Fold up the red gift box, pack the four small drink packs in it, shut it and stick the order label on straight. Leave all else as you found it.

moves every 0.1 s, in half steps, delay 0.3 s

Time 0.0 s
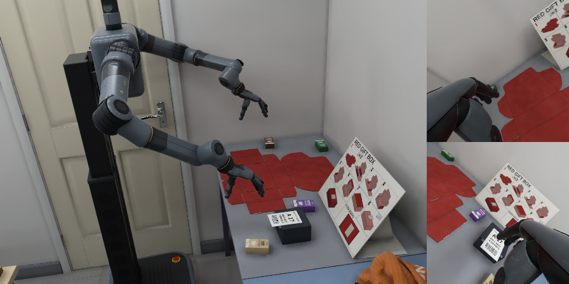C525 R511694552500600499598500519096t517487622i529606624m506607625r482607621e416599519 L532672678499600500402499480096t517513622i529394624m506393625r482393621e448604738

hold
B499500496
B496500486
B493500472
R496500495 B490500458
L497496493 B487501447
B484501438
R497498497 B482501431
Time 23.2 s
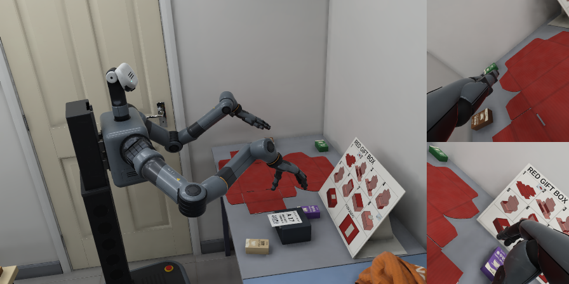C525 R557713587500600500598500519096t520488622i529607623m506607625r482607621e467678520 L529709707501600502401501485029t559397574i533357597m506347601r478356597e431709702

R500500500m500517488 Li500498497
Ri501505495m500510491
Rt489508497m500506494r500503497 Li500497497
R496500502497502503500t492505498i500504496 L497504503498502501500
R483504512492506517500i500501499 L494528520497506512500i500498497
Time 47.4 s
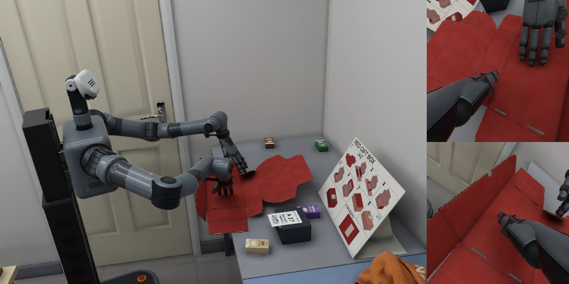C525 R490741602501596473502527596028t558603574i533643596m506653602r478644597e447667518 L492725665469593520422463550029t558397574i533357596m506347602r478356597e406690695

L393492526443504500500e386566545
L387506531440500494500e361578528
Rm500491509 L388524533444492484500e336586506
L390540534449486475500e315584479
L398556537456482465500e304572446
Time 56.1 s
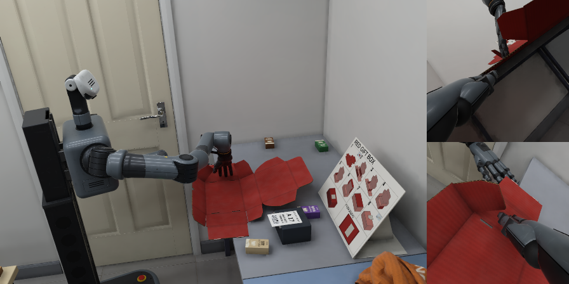C525 R492736643501590456502544590028t558603574i533643596m506652602r478644597e459671561 L458767700556581484421559517028t558397574i533357597m506347602r478356597e331729682

Rm500484514 L554470522531532490500i500499498
Rm500485513 L569480517527528497500i500496496
L575484506518520505500
R499522487 L574484495510512513500i501495494
Rm500486512 L568484485504506518500
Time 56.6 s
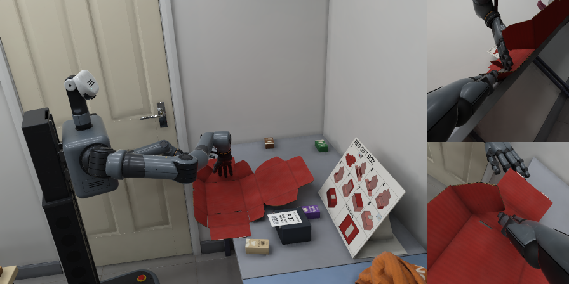C525 R492736642501590456502544590028t558603574i533643596m506651603r478644597e459671560 L464755703556582487427556539026t558397574i533362601m506347602r478356597e337726693

L546486470498508525500i501496495
Rm500487512 L521486460492512530500i501495493
L508494455489512525500
L502504460491506515500
Rm500488511 L492512501496496502500i501495495
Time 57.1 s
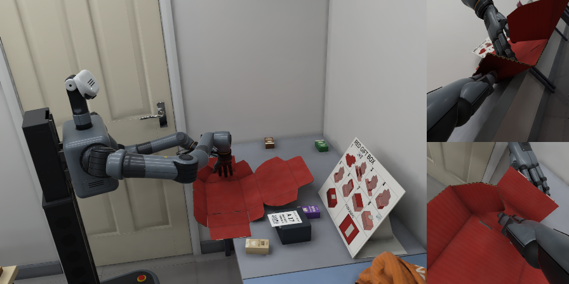C525 R492736643501590456502544590028t558603574i533643596m506651603r478644597e459671560 L481751701543589487427543552027t558397574i533359598m506347602r478356597e358720702

R499518492 L479520547502486490500i501495494
R498502505m500488511e503484536 L454530558499480483500i500498497
R499480518e503476545 L430538540492476477500i500501501
R500448515 L413546511486478478500i500501501e389536445
R500418504m500494505 L404550482483482481500i500501501
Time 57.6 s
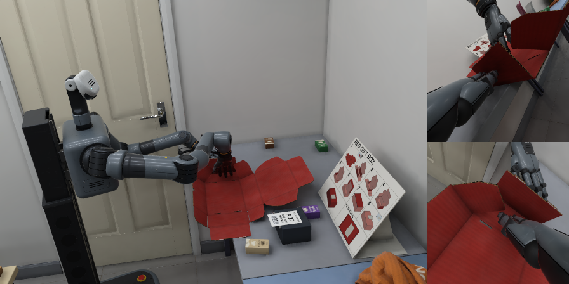C525 R492736642501590456502544590028t558603574i533643596m506652603r478644597e459671560 L479752699536592482423540550031t558397574i534352590m506347602r478356597e359719702

R499404494m500507494 L409552454485486487500
R499410483498502501500m500509492 L421550433486490493500
R498450448503506501500m500510491 L442546416488496499500i500499498
R497496411507510501500m500507493 L460538413492500501500i500499498
R492534396507512501500 L479522439i500499498
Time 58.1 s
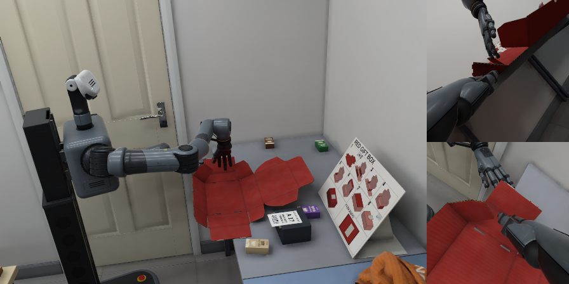C525 R492720644500587451502549587023t558603574i533643596m506641613r478644597e460662565 L457763699555581481424558530028t558397574i533357597m506347602r478356597e331727688

R489554398507510501500e476514394
R486562405505510502500e471510401 L499502498e501500497
R484564415504508500500
R488568444503506501500
R496566476
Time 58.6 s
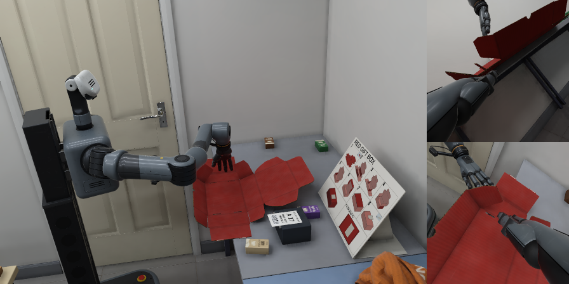C525 R490720623496590456509544589028t558603574i533643596m506653602r478644597e458662540 L448771682556580477424560525027t558397574i533359599m506347602r478356597e322727676

R497560488
R499544487
R497528488
hold
hold
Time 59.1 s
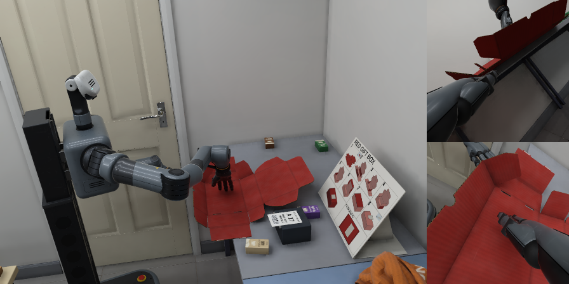C525 R488737610494591459513542590029t558603574i533643596m506654601r478644597e453667528 L448771682556580477424560525027t558397574i533360600m506347602r478356597e322728676

Rm500494507
R498514496m500494508
hold
Rm500493508 L501502502
Rm500491510
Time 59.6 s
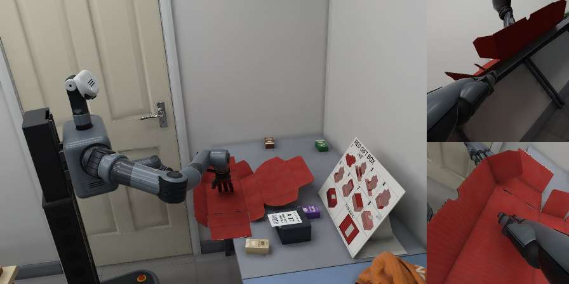C525 R488739609495593463513538592031t558603574i533643596m506657596r478644597e452668526 L448771682556580477424560525027t558397574i533360600m506347602r478356597e322728676

R499514498m500491510
hold
L503502501
Rm500491510
L513500499
